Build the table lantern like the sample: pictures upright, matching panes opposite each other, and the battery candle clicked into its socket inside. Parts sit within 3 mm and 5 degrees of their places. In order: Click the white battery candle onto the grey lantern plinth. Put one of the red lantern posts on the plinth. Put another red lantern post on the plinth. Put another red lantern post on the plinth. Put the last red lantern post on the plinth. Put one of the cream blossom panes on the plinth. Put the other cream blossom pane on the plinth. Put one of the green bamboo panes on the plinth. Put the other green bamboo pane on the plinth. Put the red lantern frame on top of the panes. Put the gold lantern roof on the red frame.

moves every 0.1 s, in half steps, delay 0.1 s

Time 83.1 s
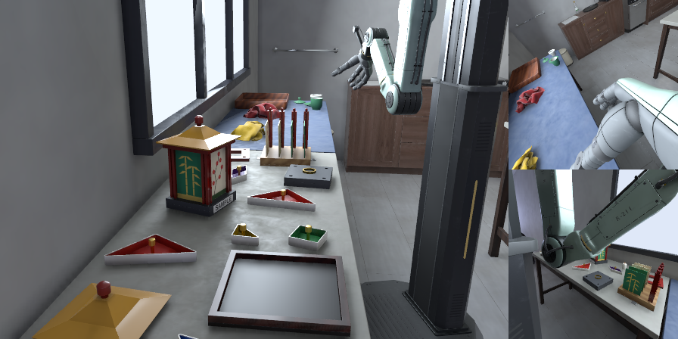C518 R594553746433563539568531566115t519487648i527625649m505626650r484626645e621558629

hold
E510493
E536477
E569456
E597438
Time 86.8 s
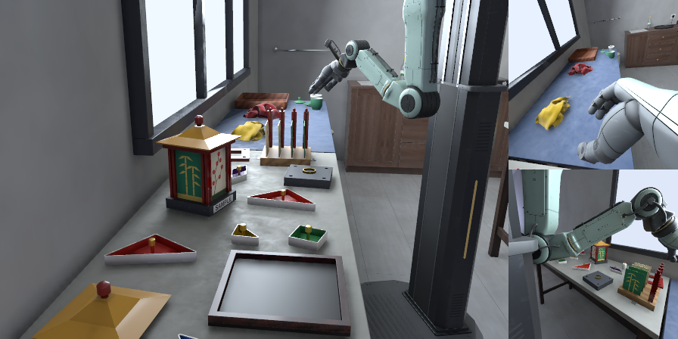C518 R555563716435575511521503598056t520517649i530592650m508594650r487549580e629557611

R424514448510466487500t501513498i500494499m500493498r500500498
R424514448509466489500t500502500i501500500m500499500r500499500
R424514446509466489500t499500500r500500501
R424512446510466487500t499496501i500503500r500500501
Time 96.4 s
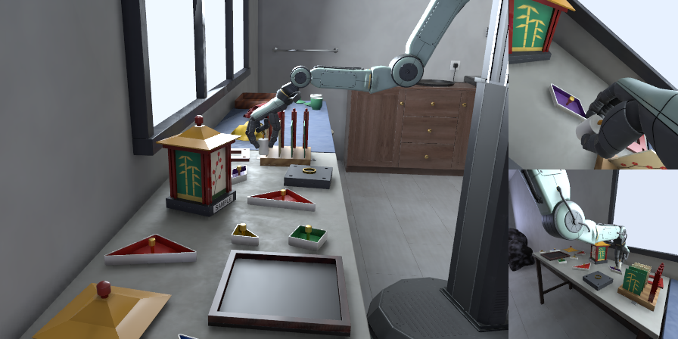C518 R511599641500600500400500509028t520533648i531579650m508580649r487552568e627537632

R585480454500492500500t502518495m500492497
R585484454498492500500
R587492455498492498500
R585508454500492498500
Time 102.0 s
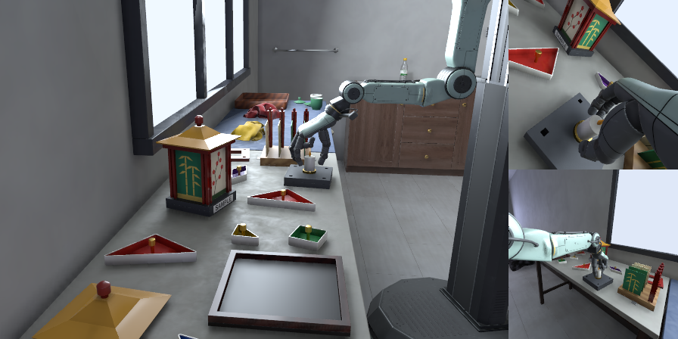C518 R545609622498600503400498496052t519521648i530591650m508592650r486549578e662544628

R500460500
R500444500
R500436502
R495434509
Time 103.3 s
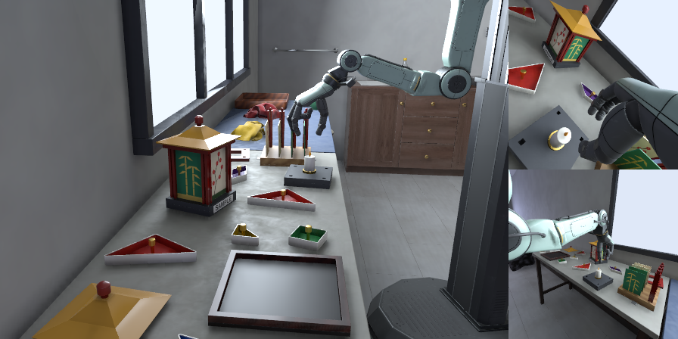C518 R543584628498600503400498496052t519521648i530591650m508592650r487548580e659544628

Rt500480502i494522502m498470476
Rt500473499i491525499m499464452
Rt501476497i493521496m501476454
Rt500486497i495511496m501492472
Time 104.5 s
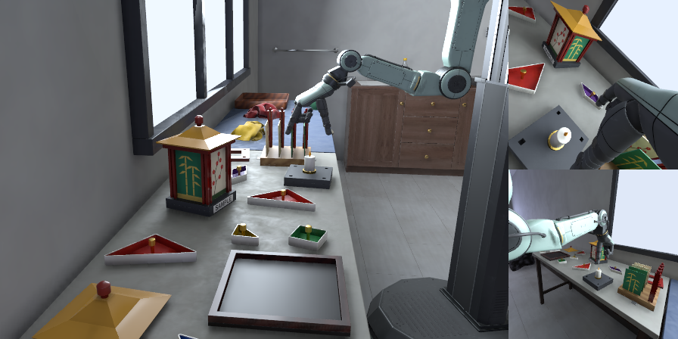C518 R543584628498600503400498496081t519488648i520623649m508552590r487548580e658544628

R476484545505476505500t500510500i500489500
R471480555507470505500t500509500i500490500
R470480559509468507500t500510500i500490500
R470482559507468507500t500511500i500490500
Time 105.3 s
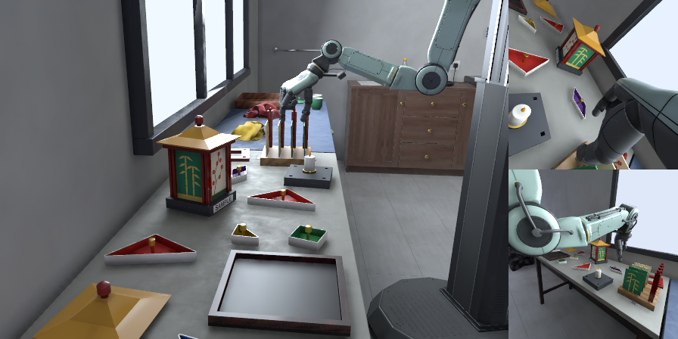C518 R531577651485598510412492454039t519515649i519594650m508552590r487548580e643542635

R472482559509468505500t500510500i500494500
R472482559507470505500t500510500i500495500
R472482559507470507500t501507498i502490498m500500499r500500499
R474484561509468507500t500500499i500498500m500500501r500500501
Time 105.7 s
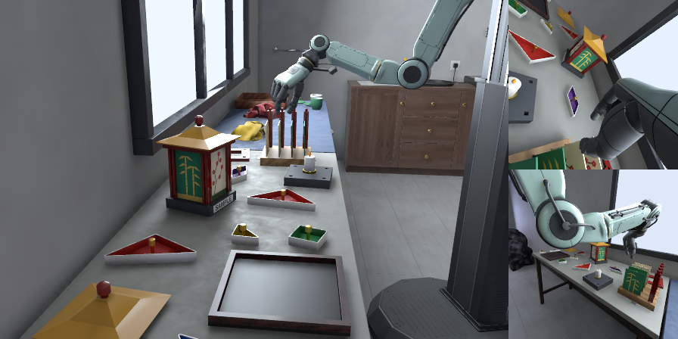C518 R523572666477597512428491431020t519529649i520583650m508552589r487548580e628536647

R474484561509468507500t500501500i500501500m500500501r500500501
R476486561507468507500t501508499i501493499m500500499r500500499
R478490564509468505500t500499501i500501500m500501500r500500499
R481494566509470505500t499500500i499500500
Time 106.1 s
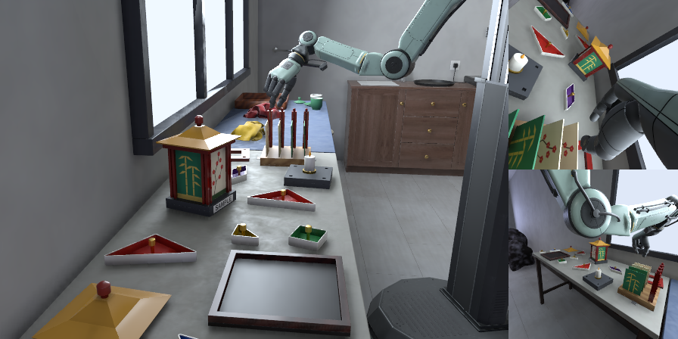C518 R518569678469594511446492416015t520532648i521579650m508552590r487548580e620531655

R487498567507470507500t499497501i499505501m500500501r500500501
R493504568507470507500
R499512566509470507500
R504520563509470505500
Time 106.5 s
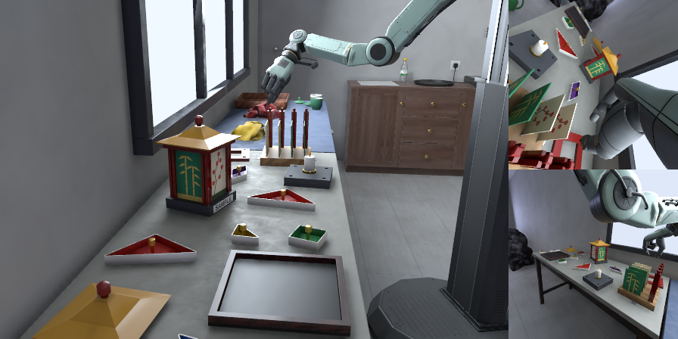C518 R514569693462592508468495405017t519531649i520581650m508553590r487548580e610520668

R505518551507474505500
R505512539505482505500
R504508519504490501500
hold
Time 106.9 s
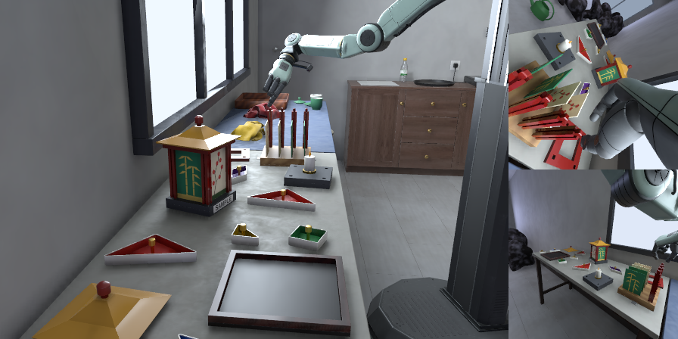C518 R515573704456590505487499401017t519531649i520581650m508553590r487548580e605510678

hold
R500498500
hold
hold
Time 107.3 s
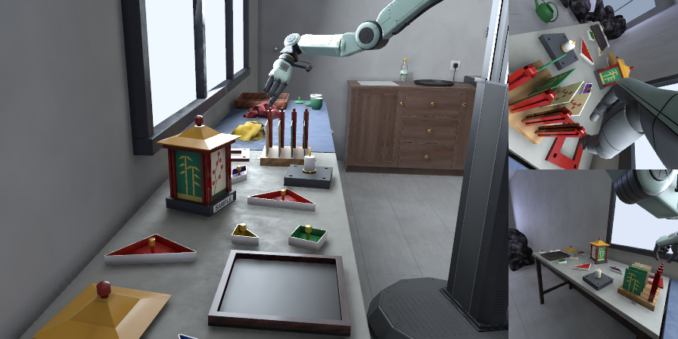C518 R515573705457590505488500401017t519531649i520581650m508553590r487548580e604509678

hold
R500500500
hold
hold
R500512502500502502500
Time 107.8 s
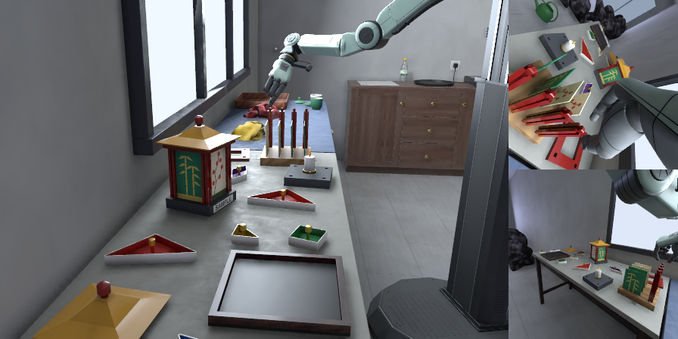C518 R515573705457590505488500401017t519531649i520581650m508553590r487548580e604508678

R500526502
R500536502
R500538502
R500536500
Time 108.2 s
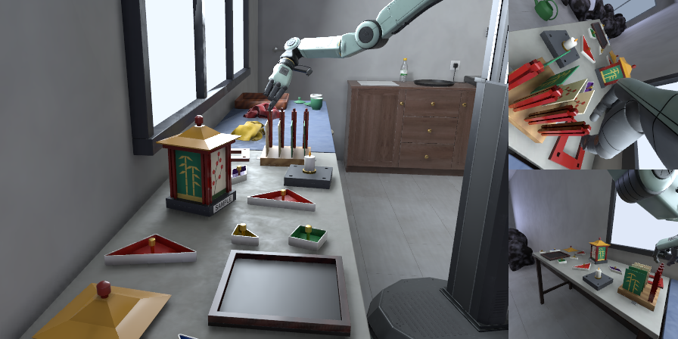C518 R515579706456590505488500401017t519531649i520581650m508553590r487548580e603506680

R500528498
R500514500
hold
hold
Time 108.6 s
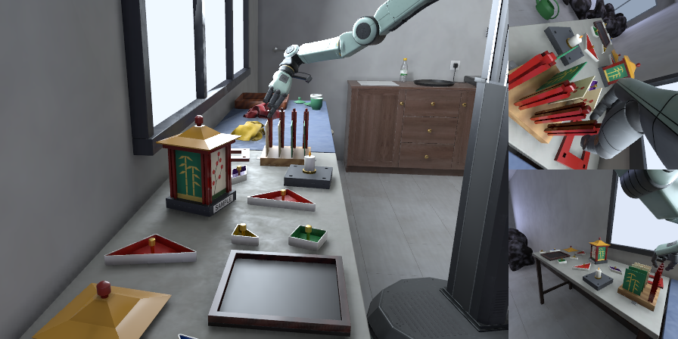C518 R515584706456590505487500401017t519531649i520581650m508553590r487548580e602504681

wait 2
R500500498
Rt500505500i500496500
R500502498t500507500i500494500
Ri500494500
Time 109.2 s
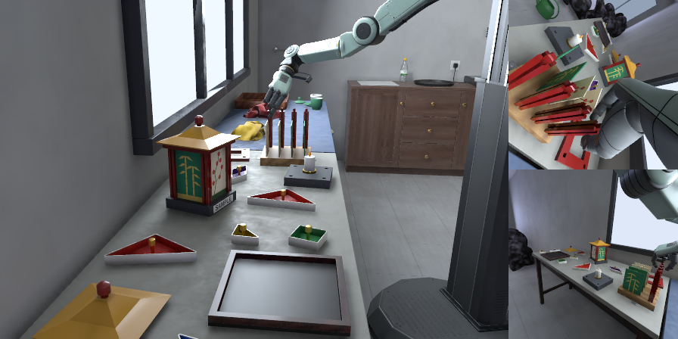C518 R515584706456590505487500401014t519533649i520579650m508552590r487548580e602505680

Rt500505500i501494500
Rt500505500i501494500
Rt500501500i500498500
Rt501504498i501495498m500500499r500500499
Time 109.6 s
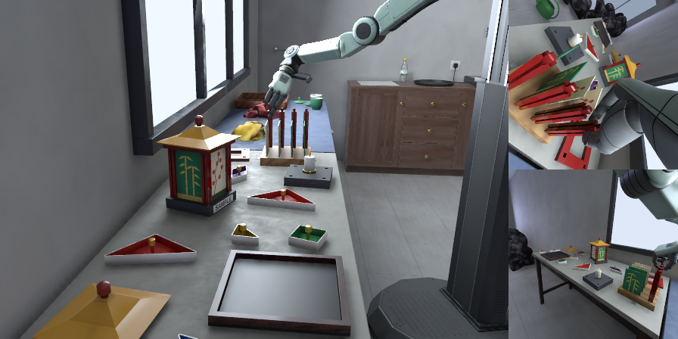C518 R515584706456590505487500401006t519538649i521574651m508552590r487548580e602505680

Rt501508497i501492497m500499496r500500496
R500490500
R500474500m500500496r500500496
R494460497m500500496r500500497
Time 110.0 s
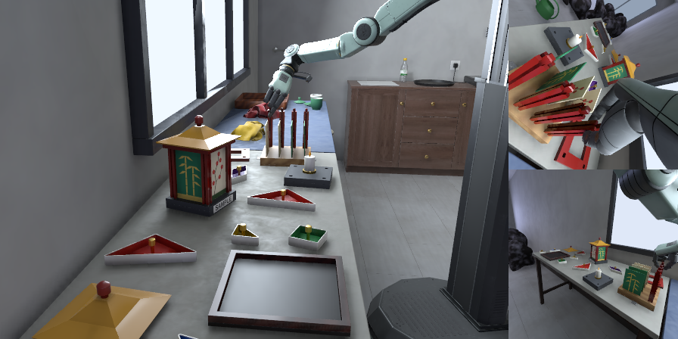C518 R515583706456590505487500401005t520538648i521573650m508552586r487548576e602505680

R483448490m500500496r500500497
R469444478500502500500m500500496r500500497
R452446468500502502500m500500496r500501497
R448452451500502502500
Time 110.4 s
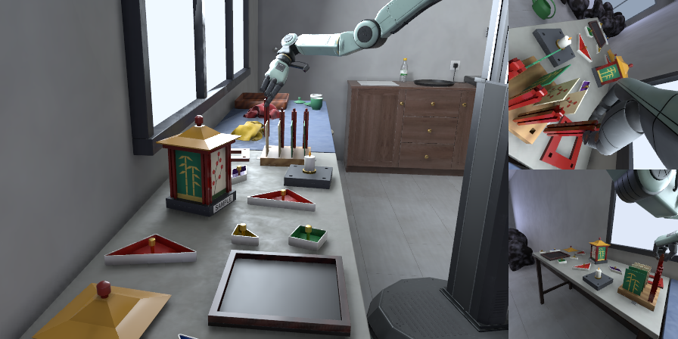C518 R510571702456590506487500401005t520538648i521573650m508552581r487549572e602507677

R454460432m500500496r500501497
R467470415500502502500
R478480404
R493488398500502502500m500502499r500501498
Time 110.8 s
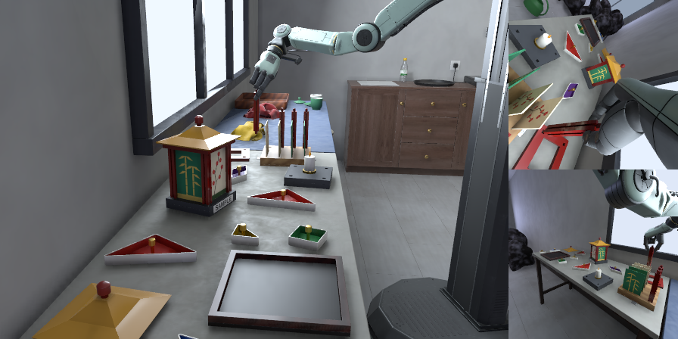C518 R500563683455589507485500401005t520538648i521573650m508552577r487550569e600513666

R505494396500504502500
R517500399
R527502401500502502500
R535504404
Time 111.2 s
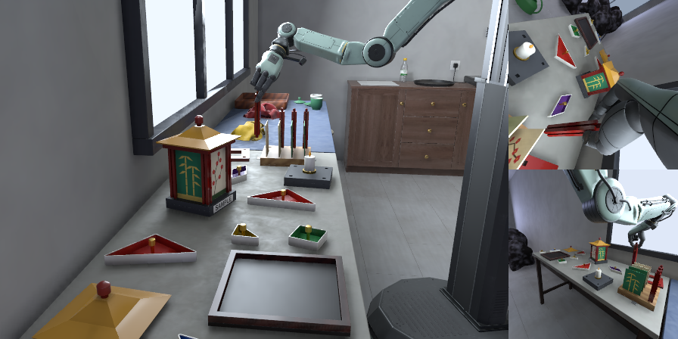C518 R504562661455589509482501402006t520539648i521573650m508554576r487551567e608525652

R541506404498502500500
R544508407
R548510407498502498500
R550512410
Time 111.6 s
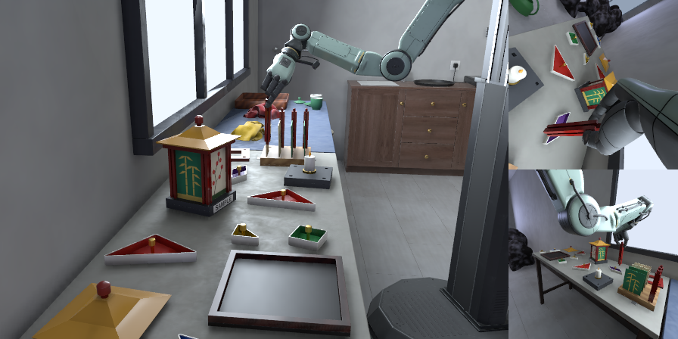C518 R514564640455589509480500402006t520539648i521573650m508554576r487551567e620534641

R550514410
R548522413500502498500
R547532415
R540542428498502500500
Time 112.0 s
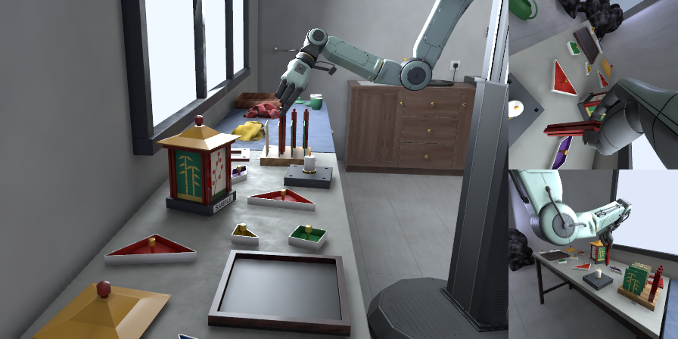C518 R525569620456589510479501402006t520539648i521573650m508554576r487551567e633540633

R529550449498502500500
R518548470
R508540487498500498500
R502526496
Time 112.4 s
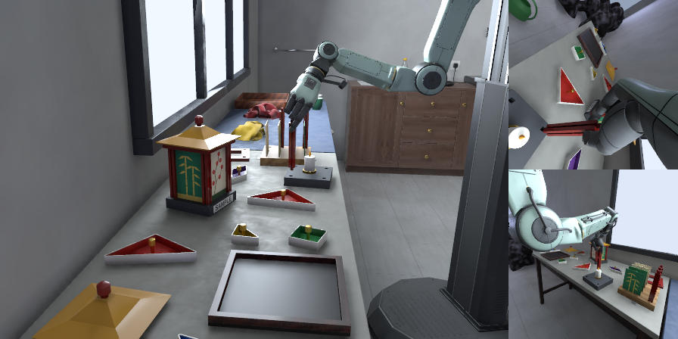C518 R529578612457590510478501403006t520539648i521573650m508554576r487551567e640541630

R500512500
hold
hold
hold
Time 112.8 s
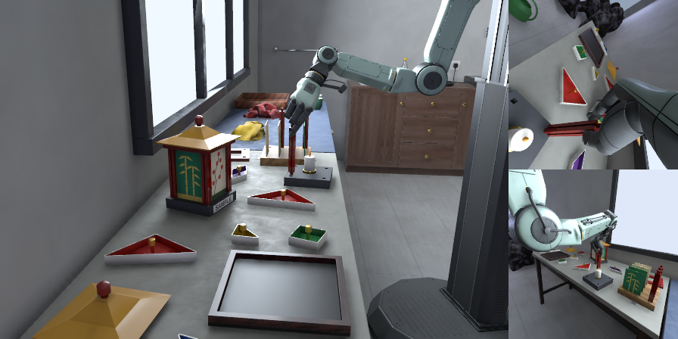C518 R529581612458590510478500403006t520539648i521573650m508554576r487551567e640542630

hold
R498500500
R496500498500502500500
hold
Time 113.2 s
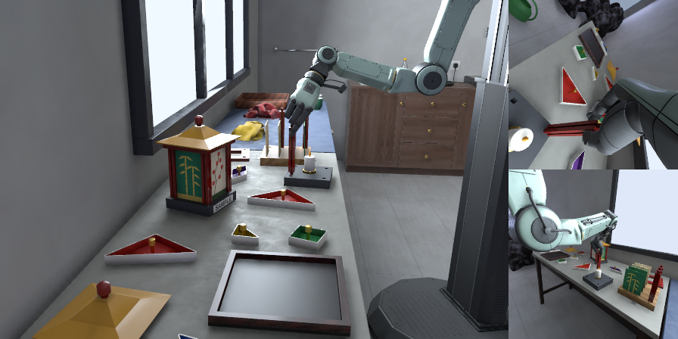C518 R529581612458590510477500403006t520539648i521573650m508554576r487551567e640542630

R496500498500502500500
R498504500
R500508500
R502512502500500502500
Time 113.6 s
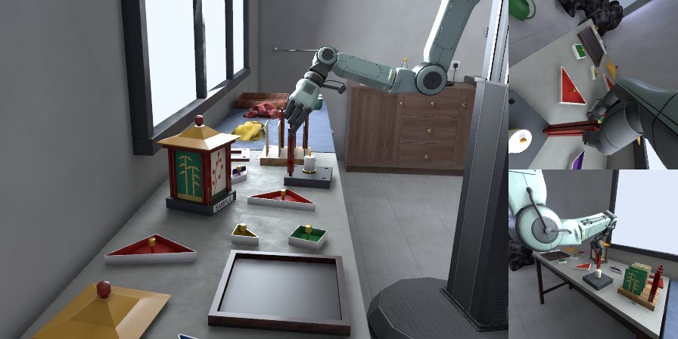C518 R529581612458590510476500403006t520539648i521573650m508554576r487551567e640542630

R504512502498500504500
R505508505
R506506503498500502500
R502504500500500502500
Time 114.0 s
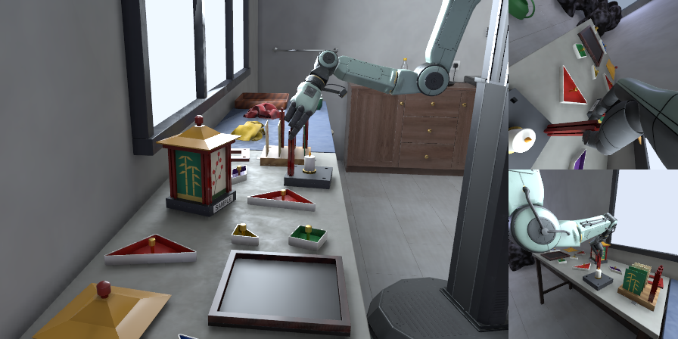C518 R529583612456589509476498403006t520539648i521573650m508554576r487551567e642542630

hold
R500498500
hold
Rt501506499i501494499r500501500
R500502500t500502500i500498500
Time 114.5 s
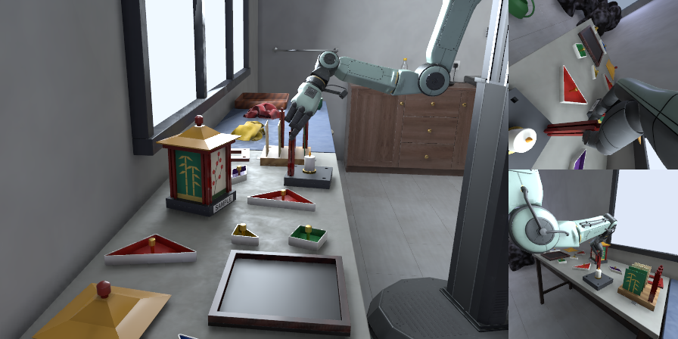C518 R529584612456589509476498403006t520538648i521573650m508554576r487551567e642542630

Rt500499500i500500499r500499500
Ri500500499r500499500
R500500500t500499500i500501500
Ri500501500
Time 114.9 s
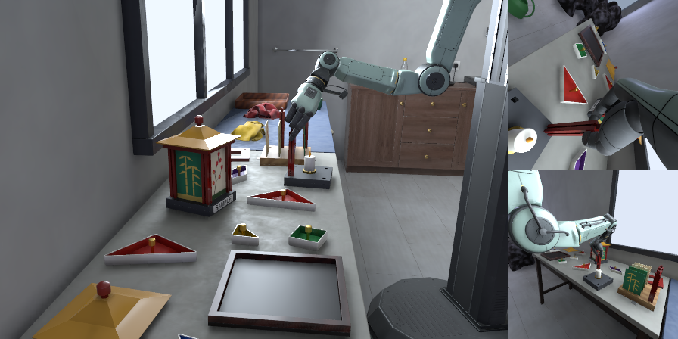C518 R529584612456589509476498403008t519537649i521574650m508554576r487551567e642542630

Rt500497500i499503500
Rt500494500i499507500m500499503r500499504
Rm500499504r500499506
Rt500497500m500499509r500499506
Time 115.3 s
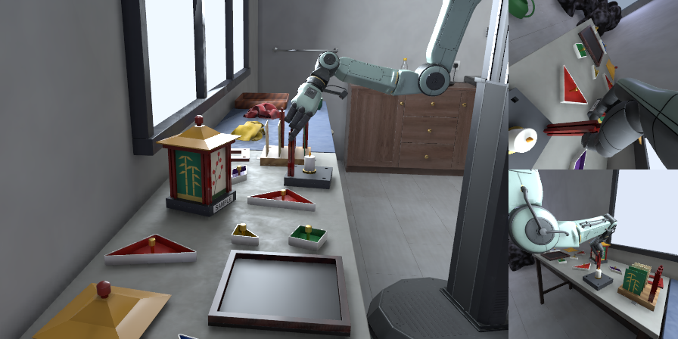C518 R529584612456589509476498403015t519533649i520579650m508553578r487550570e642542630

Rm500500506r500499507
R500488500m500501505r500499506
R500472500m500500503
R500458500m500500503r500500502
